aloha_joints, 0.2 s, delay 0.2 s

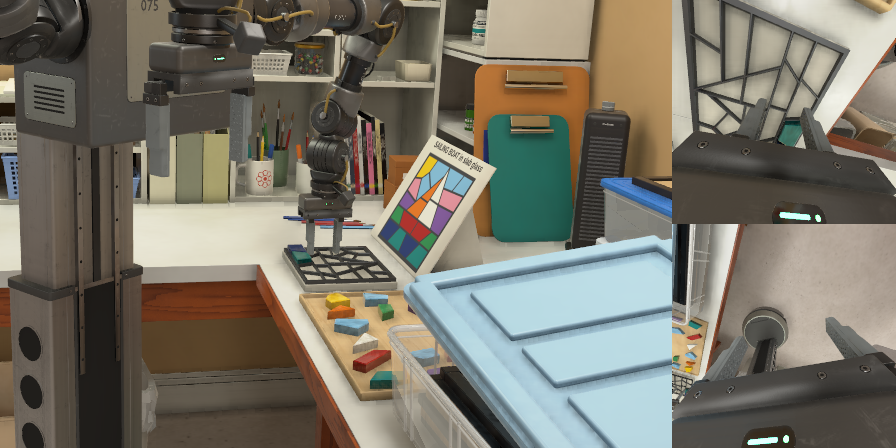R joints 133 39 -128 102 -75 30 146, 512 -348 468, 0 0 -100, 0 -100 0, 110. L joints -1 93 -105 110 16 -16 -129, 1 582 69, 0 1 -100, -56 -83 0, 48. Torso joints 883. Base. Camera 1233 -1107 673, -56 79 -25, 81 59 5
[-0.019, 1.629, -1.824, 1.922, 0.279, -0.286, -2.258, 0.44, 2.326, 0.685, -2.240, 1.788, -1.312, 0.517, 2.547, 1.00, 0.883, 0.000, 0.000, 0.000]

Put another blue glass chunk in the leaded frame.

[0.193, 1.620, -1.517, 1.995, -0.269, -0.366, -1.867, 0.44, 2.326, 0.684, -2.240, 1.787, -1.311, 0.518, 2.547, 1.00, 0.883, 0.000, 0.000, 0.000]
